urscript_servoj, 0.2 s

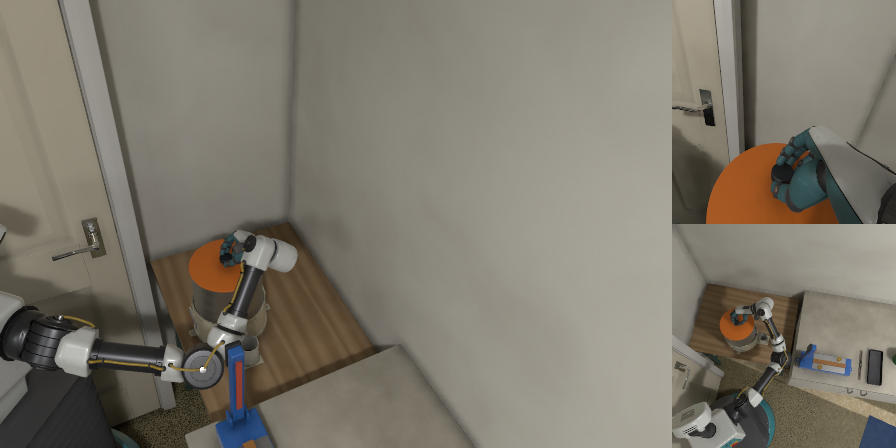R joints 50 69 86 120 -93 -9, 475 -404 284, -11 58 -81, 81 52 26, 24, tips 14 27 124, 21 63 125, 4 70 126, -13 59 122, -28 61 110. Torso joints 214. Base. Camera -490 -912 1390, 73 16 -67, 28 -96 8
servoj([0.8640, 1.2077, 1.5033, 2.0934, -1.6156, -0.1507])
rq_move(191)
set_thumb([0.014, 0.027, 0.124])
set_index([0.021, 0.063, 0.125])
set_middle([0.004, 0.070, 0.126])
set_ring([-0.013, 0.059, 0.122])
set_little([-0.028, 0.061, 0.110])
set_torso([0.214])
set_base([0.000, 0.000, 0.0000])

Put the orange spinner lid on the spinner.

servoj([0.8631, 1.2047, 1.5040, 2.0878, -1.6151, -0.1520])
rq_move(193)
set_thumb([0.014, 0.026, 0.124])
set_index([0.022, 0.064, 0.125])
set_ring([-0.013, 0.060, 0.122])
set_little([-0.028, 0.062, 0.110])
set_base([0.000, 0.000, -0.0004])
